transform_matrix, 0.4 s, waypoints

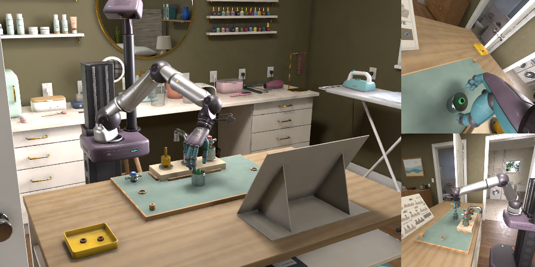R 635 180 102, 0 0 -100, 47 -88 0, 64, tips 15 7 124, 24 86 126, 6 87 126, -10 40 66, -21 39 59. Base. Camera 2002 -533 674, -85 45 -28, 47 89 1
matrix: 0.881 0.472 0.003 0.635 0.472 -0.881 -0.001 0.180 0.002 0.002 -1.000 0.102; gripper: 0.064; thumb: 0.015 0.007 0.124; index: 0.024 0.086 0.126; middle: 0.006 0.087 0.126; ring: -0.010 0.040 0.066; little: -0.021 0.039 0.059
base: 0.000 0.000 0.000

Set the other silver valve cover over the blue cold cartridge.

matrix: 0.881 0.473 0.002 0.635 0.473 -0.881 -0.001 0.179 0.001 0.002 -1.000 0.059; gripper: 0.047; thumb: 0.015 0.017 0.124; index: 0.024 0.077 0.126; middle: 0.006 0.078 0.126
